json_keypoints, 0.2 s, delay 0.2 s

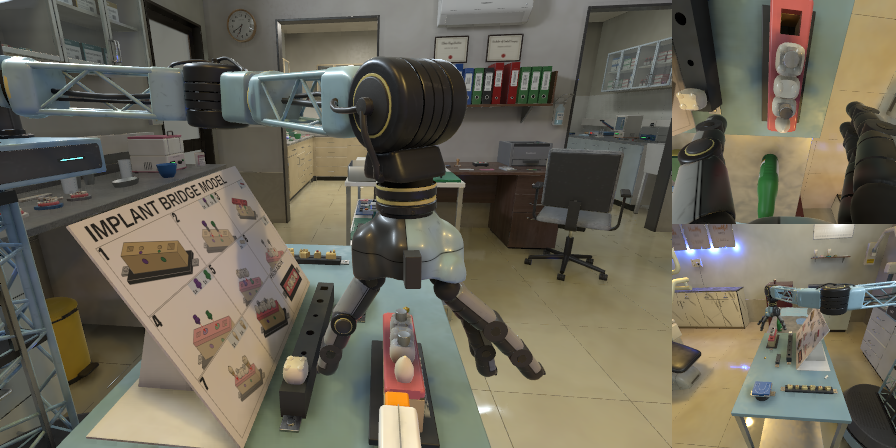R 910 -122 955, 5 0 -100, 99 15 5, 152, tips 0 -91 176, 30 91 178, 0 90 179, -30 124 157. Camera 917 -481 1224, -23 93 -29, 97 23 -1
{"arm": {"points": [904.4, -122.7, 1075.3, 824.9, -135.4, 951.5, 995.0, -109.1, 959.4], "thumb": [0.0, -91.4, 176.4], "index": [30.3, 90.7, 178.1], "middle": [0.0, 89.9, 178.6], "ring": [-30.3, 124.4, 156.8]}}

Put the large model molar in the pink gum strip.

{"arm": {"points": [903.8, -122.1, 1085.4, 833.5, -133.3, 962.0, 985.2, -109.9, 969.0], "thumb": [0.0, -78.3, 176.3], "index": [30.3, 76.5, 178.5], "middle": [0.0, 76.7, 178.3], "ring": [-30.3, 124.5, 156.7]}}
